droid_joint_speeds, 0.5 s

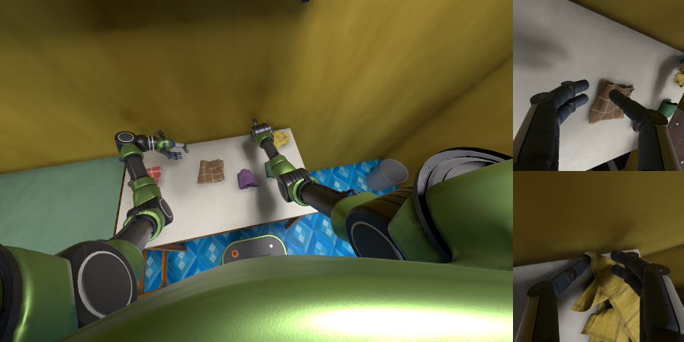R joints -9 29 52 -1 -47 86, 758 -203 29, 55 -57 -61, -19 -80 57, 35, tips 0 -26 145, 12 26 147, -12 26 147. L joints 21 28 67 65 -101 84, 638 270 113, 14 -39 -91, 9 -91 41, 29, tips 0 24 145, 12 -22 147, -12 -22 147. Torso joints 647. Base. Head -11 63. Camera 97 -11 853, 44 -9 -89, -19 -98 0

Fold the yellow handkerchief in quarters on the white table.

[0.04, -0.01, 0.02, 0.03, -0.01, -0.05, 0.70, 0.000, 0.000, 0.000, 0.000, 0.000, 0.000, 0.000, 0.000, 0.000, 0.00, 0.00, 0.00, 0.00, 0.00, 0.00, 0.77, 0.000, 0.000, 0.000, 0.000, 0.000, 0.000, 0.000, 0.000, 0.000, 0.000, 0.000, 0.000, 0.000, 0.00, 0.00]
